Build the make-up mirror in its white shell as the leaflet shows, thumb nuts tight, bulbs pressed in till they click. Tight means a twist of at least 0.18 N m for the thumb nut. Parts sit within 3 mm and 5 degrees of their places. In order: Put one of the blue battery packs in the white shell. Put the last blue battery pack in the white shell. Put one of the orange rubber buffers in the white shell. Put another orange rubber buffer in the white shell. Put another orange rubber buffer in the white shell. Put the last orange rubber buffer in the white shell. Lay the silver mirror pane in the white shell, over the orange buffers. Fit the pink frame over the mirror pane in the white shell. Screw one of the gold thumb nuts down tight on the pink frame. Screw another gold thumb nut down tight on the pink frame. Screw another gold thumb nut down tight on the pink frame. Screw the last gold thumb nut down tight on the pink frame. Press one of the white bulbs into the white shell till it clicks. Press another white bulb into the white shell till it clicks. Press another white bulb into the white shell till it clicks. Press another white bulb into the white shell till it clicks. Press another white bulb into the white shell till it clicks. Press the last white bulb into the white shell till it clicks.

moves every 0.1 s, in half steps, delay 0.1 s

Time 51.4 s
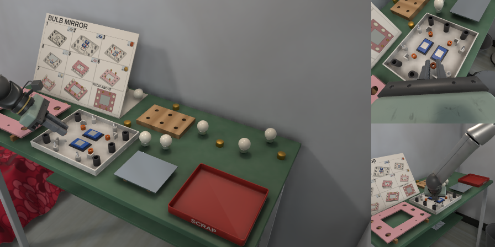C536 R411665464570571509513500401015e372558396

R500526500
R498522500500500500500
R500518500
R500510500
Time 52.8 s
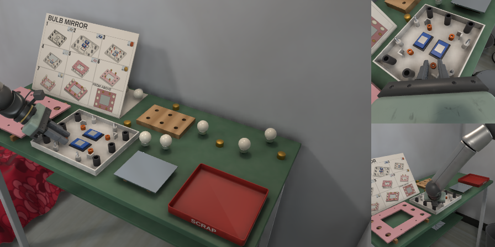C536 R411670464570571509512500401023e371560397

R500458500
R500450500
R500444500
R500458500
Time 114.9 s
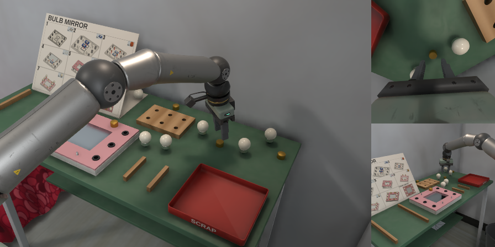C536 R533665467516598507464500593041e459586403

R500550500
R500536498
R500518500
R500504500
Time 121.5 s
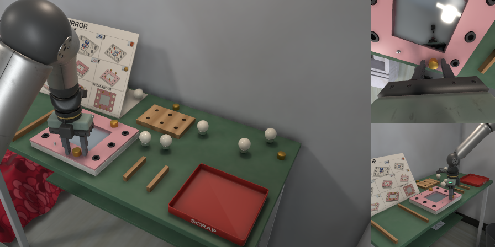C536 R425666442500600500600500496040e445549376

hold
hold
hold
hold
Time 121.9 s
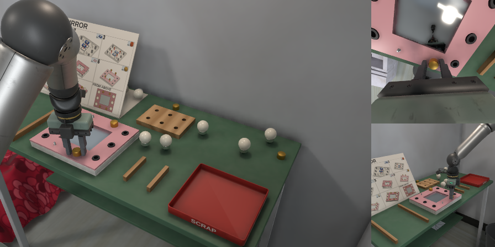C536 R425666442500600500600500497025e445549376

hold
R500500502502526500500
R500500502502574500500
R500500500500606500500
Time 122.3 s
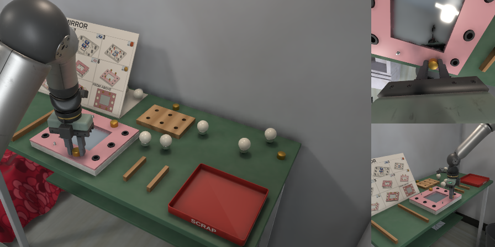C536 R425666442500600500595500470024e442547377

R498500500500614500500
R498500502500616500500
R498500502500616500500
R498500502500616500500
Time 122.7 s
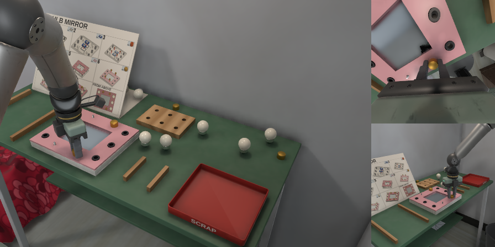C536 R425666442500600500537500407024e432543379

R498500502500616500500
R498500502500616500500
R498500502500616500500
R498500502500614500500
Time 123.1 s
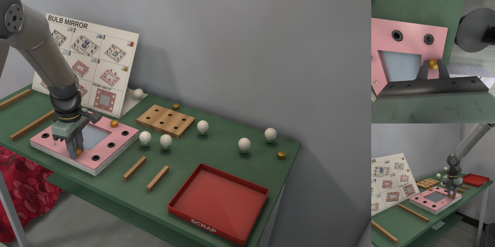C536 R425666442500600500450500413024e424541381

R498500502500614500500
R500500502500616500500
R500500502500616500500
R500500502500616500500
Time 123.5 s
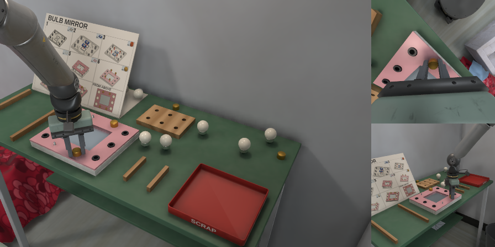C536 R425666442500600500401500485024e417540382

R500500502500616500500
R500500502500616500500
R500500502500614500500
R500498502500614500500
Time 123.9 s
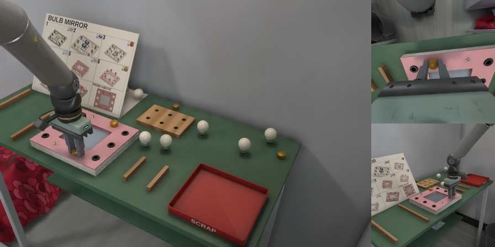C536 R425667442500600500426500567024e411540384

R500498502500616500500
R500498502500616498500
R500498502500616500500
R500498502500616500500
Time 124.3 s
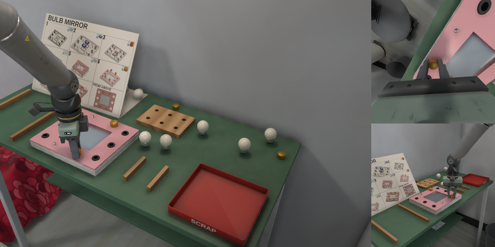C536 R425667442500600500507500600024e404540386

R500498502500616500500
R500498502500616500500
R500498502500616500500
R500498502500588500514
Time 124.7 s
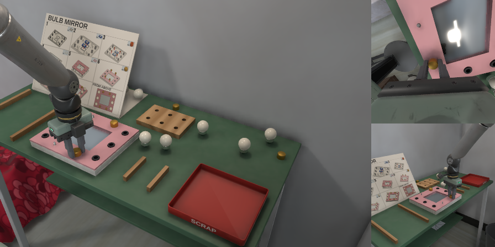C536 R425667442500600500582500557024e398540388

R500498500500540500511
hold
hold
hold
hold
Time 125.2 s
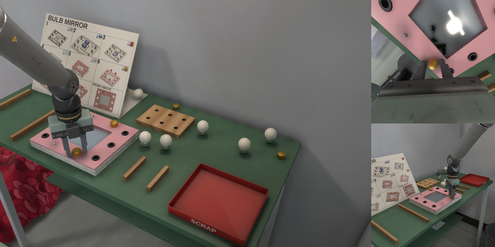C536 R425666442500600500591500541035e397541388

R500500500500454500500
R500500500500406500500
R500500500500390500500
R500500500500390500500
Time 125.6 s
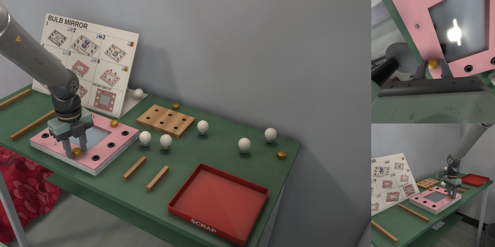C536 R425666442500600500554500584035e401540387

R500500500500390500500
R500500500500390500500
R500500500500392500500
R500500500500390500500
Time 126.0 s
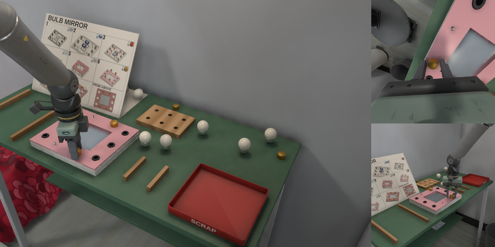C536 R425666442500600500473500596035e406540385

R500500500500390500500
R500500500500390500500
R500500500500390500500e533502491
R500500500500390500500
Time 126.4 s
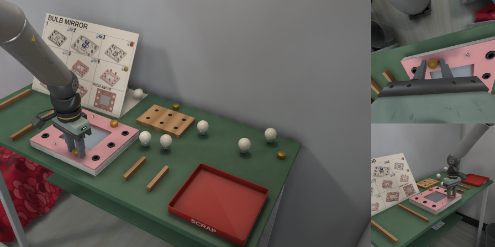C536 R425666442500600500409500542035e413540383

R500500500500392500500
R500500500500392500500
R500500500500390500500
R500500500500390500500
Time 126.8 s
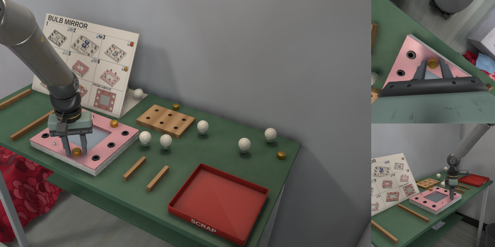C536 R425666442500600500409500460035e419540381

R500500500500390500500
R500500500500390500500
R500500500500392500500
R500500500500400500477
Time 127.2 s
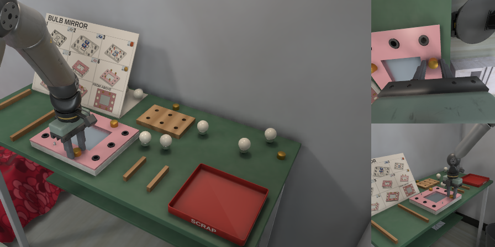C536 R425666442500600500470500405035e426542380

R500500500500438500500
R500500502500478500500
hold
R500500502500510500500
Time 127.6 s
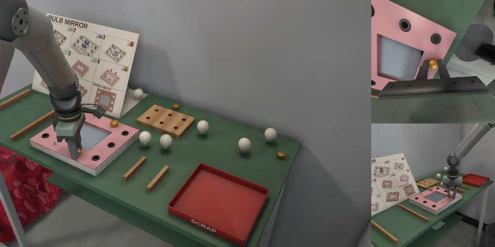C536 R425666442500600500498500400025e428542379

R500502502500552500500
R500502502500594500500
R500502502500614500500
R500500500500618498500
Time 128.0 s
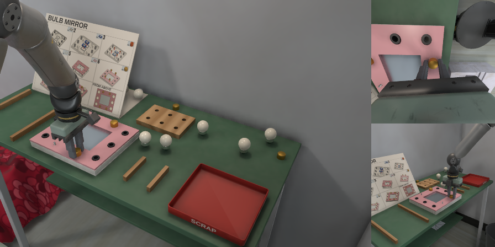C536 R425666442500600500442500418025e423541381

R500500500500618498500
R500500500500618500500
R500500500500616500500
R500500500500616500500
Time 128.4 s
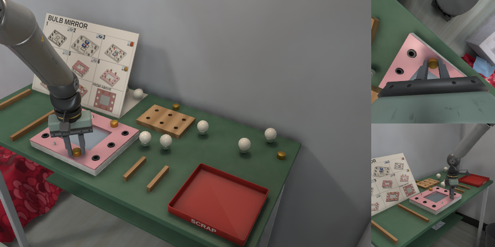C536 R425666442500600500400500495025e416540382

R500500500500616500500
R500500500500616500500
R498500500500614500500
R498500500500616500500
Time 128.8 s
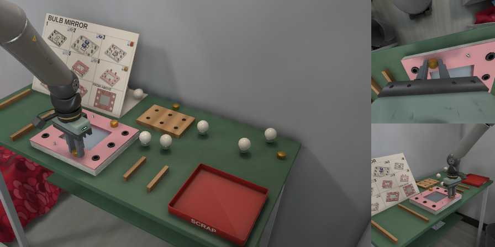C536 R425666442500600500434500575025e410540384

R498500500500616500500
R498500502500614500500
R498500502500616500500
R498500502500616500500
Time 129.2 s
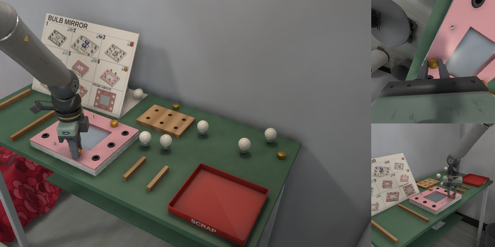C536 R425666442500600500517500598025e404540386

R498500502500616500500
R498500502500614500500
R498500502500614500500
R498500502500616500500
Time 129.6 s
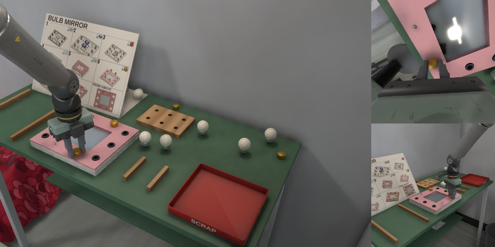C536 R425666442500600500588500548025e397541388

R500500502500616500500e476504507
R500500502500606500515
R500500502500566500510
hold
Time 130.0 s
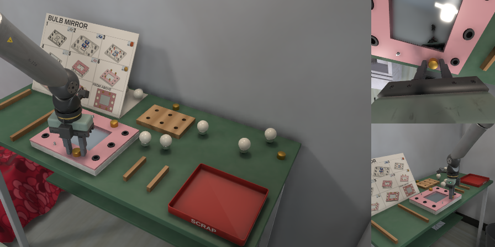C536 R425666442500600500597500477035e392542389

hold
R500500500
hold
hold
R500500500500452500500
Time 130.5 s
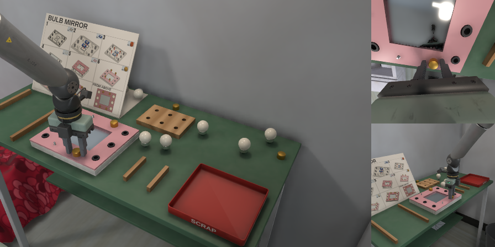C536 R425666442500600500597500476035e392542389

R500500500500402500500
R500500500500388500500
R500500500500388500500
R500500500500386500500
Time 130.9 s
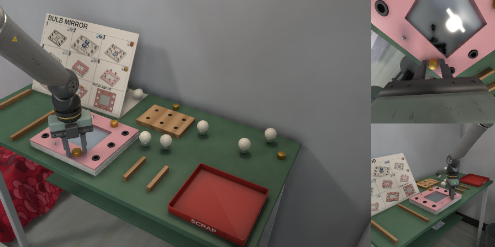C536 R425666442500600499584500554035e398541388

R500500500500386500500
R500500500500386500500
R500500500500386502500
R500500500500388502500
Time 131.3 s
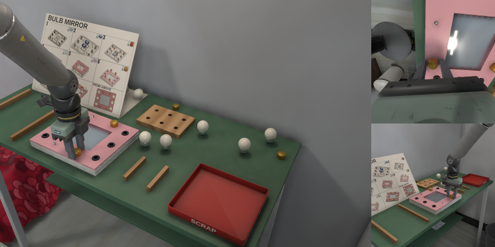C536 R425666442500600500512500599035e404540386

R500500500500388500500
R500500500500386500500
R500500500500386500500
R500500500500388500500
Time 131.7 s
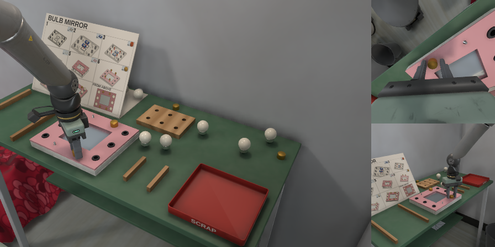C536 R425666442500600500431500572035e410540384

R500500500500386500500
R500500498500386500500
R500500498500388500500
R500500500500388500500
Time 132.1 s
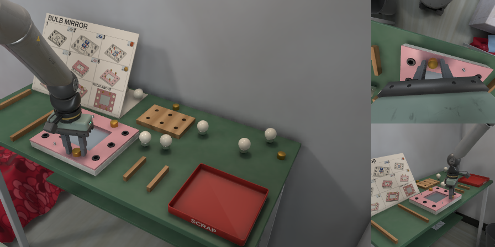C536 R425666442500600501400500493035e416540382

R500500500498388500500
R500500500498386500500
R500500500500386500500
R500500500500388500500
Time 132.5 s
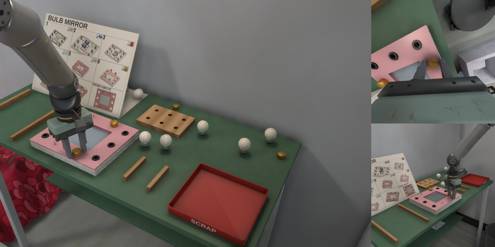C536 R425666442500600500442500418035e422541381

R500500500500396500477
R500500502500436500500
R500500500500478500500
hold
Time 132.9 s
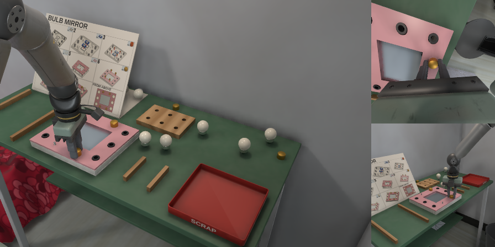C536 R425666442500600500489500401025e427542380

R500500502500510500500
R500500502500550500500
R500500500500594500500
R500500500500614500500
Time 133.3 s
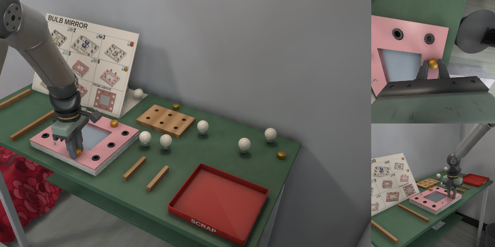C536 R425666442500600500454500411025e423541381

R500500500500616500500
R500500500500616500500
R500500500500616500500
R500500500500616500500
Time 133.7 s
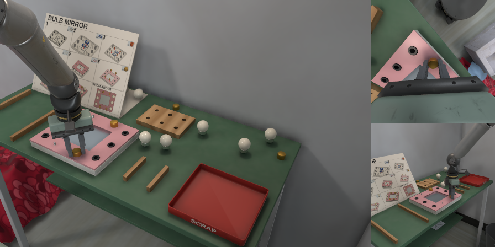C536 R425666442500600500402500482025e417540382

R500500500500616500500
R500500500500616500500
R498500500500614500500
R498500500500614500500
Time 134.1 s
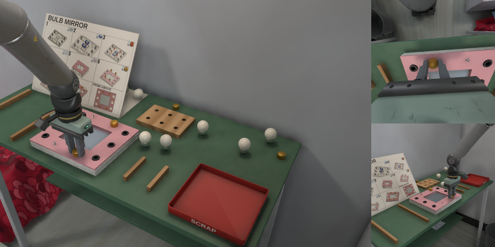C536 R425666442500600500424500565025e410540384

R498500500500616500500
R498500500500616500500
R498500500500616500500
R498500502500616500500
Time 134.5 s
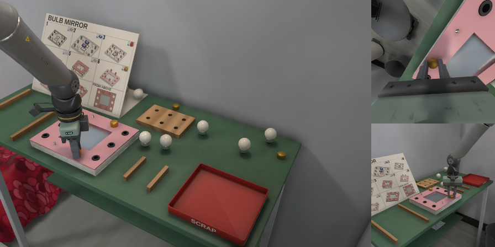C536 R425666442500600500504500600025e404540386

R498500502500616500500e478502507
R498500502500614500500
R498500502500614500500
R498500502500616500500
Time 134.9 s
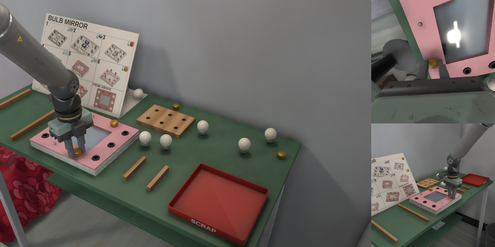C536 R425666442500600500580500560025e399540387

R498500502500616500500
R500500502500616500500
R500500502500608500515
R500498502500566500510
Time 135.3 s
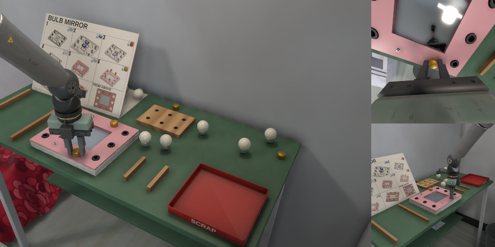C536 R425666442500600500597500477040e392542389

R500500500
R500502500500502500500
hold
hold
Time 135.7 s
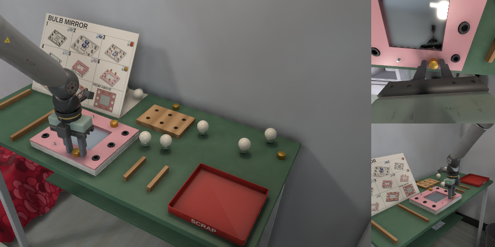C536 R425666442500600500595500468035e391542390

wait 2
R500500500500454500500
R500500500500406500500
R502498500500392500500
R500498500500392500500
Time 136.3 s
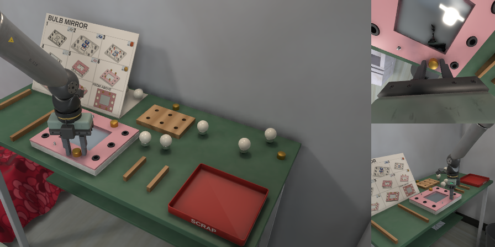C536 R425666442500600500597500524035e395541388

R500500500500390500500
R500500500500390500500
R500500500500392500500
R500500500500392500500
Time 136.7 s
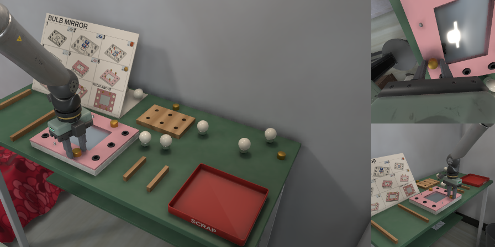C536 R425666442500600500546500589035e401540386

R500500500500390500500
R500500500500390500500
R500500500500392502500
R500500500500392500500
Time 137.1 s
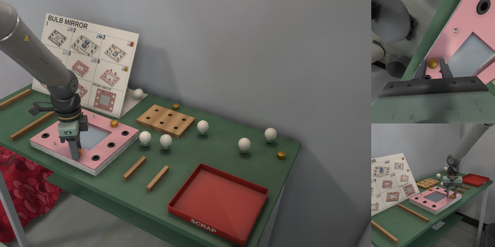C536 R425666442500600500464500593035e407540385

R500500500500392500500
R500500500498390500500
R500500500500390500500
R500500500500390500500
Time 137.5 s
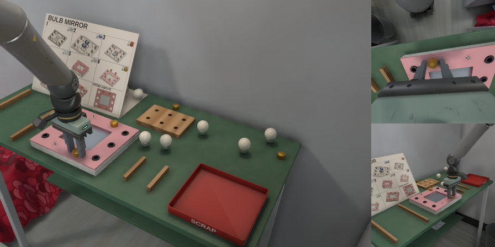C536 R425666442500600500406500534035e413540383

R500500498500392500500
R500500500500392500500
R500500500500392500500
R500500500500392500500e537506492
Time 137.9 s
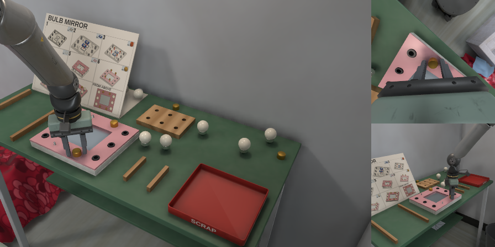C536 R425666442500600500412500453035e419540382

R500500500500390500500
R500500500500390500500
R498502500500392500500
R500500500500400500477
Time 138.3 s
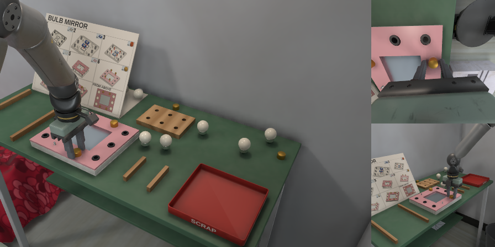C536 R425666442500600500477500403035e427542380

R500500500500438500500
R500500500500480500500
hold
R500500502500508500500
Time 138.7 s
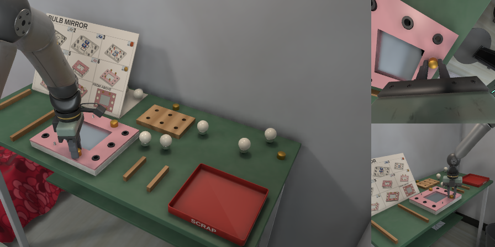C536 R425666442500600500505500400025e429542379

R500500502500546500500
R500500500500586500500
R500500500500604500500
R500500500500608500500
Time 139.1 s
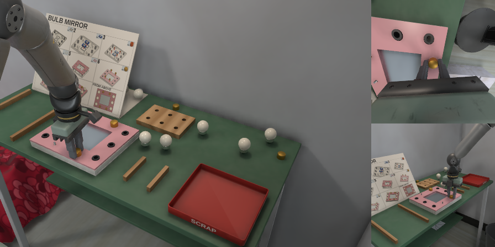C536 R425666442500600500452500412025e424541380

R500500500500606500500
R500500500500606500500
R500500500500606500500
R500500500500606500500
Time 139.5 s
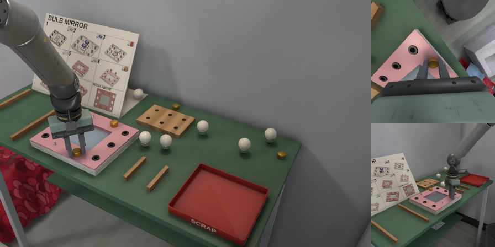C536 R425666442500600500403500476025e418540382

R500500500500606500500
R500500500500606500500
R498500500500606500500
R498500500500606500500
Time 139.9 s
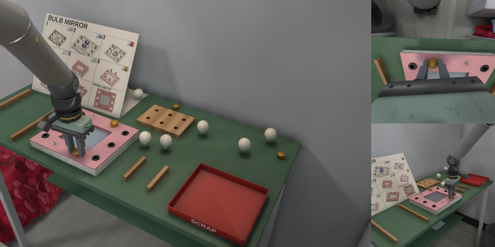C536 R425666442500600500417500555025e412540383

R498500500500606500500
R498500500500606500500
R498500500500606500500
R498500500500606500500
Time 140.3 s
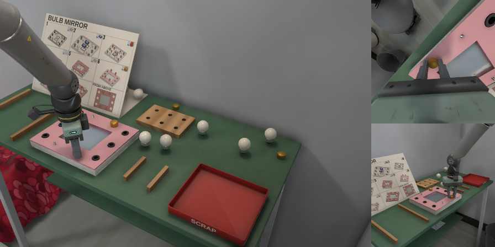C536 R425666442500600500484500599025e406540385

R498500502500606502500
R498500502500598502500
R498500502500560500500
R498500502500520500500
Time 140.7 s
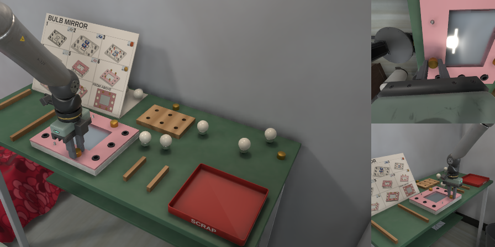C536 R425666442500600500549500587025e401540387

hold
hold
R498500502500512500500
R498500502500526500500
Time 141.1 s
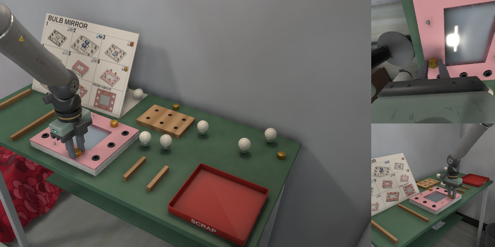C536 R425666442500600500554500584025e401540387

R498500502500530500500
R500500502500530500500
R500500502500528500500
R500500502500528500500
